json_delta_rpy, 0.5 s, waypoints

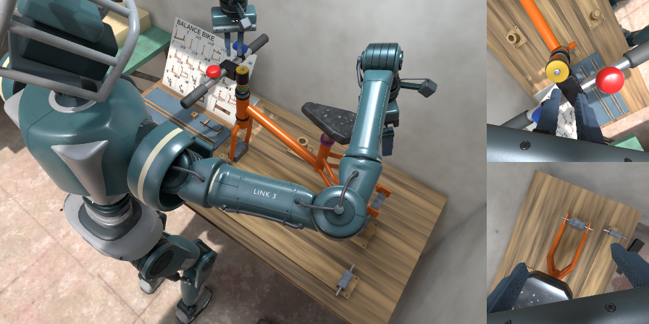R 428 -509 487, 17 -26 -95, -84 -55 1, 110. L 457 -60 493, -1 1 -100, -67 74 1, 20. Base. Camera -185 -549 1106, 47 33 -82, 58 -81 0

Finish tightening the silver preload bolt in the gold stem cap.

{"right": {"position": {"x": 0.0, "y": -0.1, "z": -0.1}}, "left": {"position": {"x": -0.4, "y": -27.1, "z": -6.9}, "rotation": {"roll": 0.0, "pitch": -0.1, "yaw": 35.2}}, "base": {"forward": 0.1, "left": -0.1, "turn_left": 0.0}}
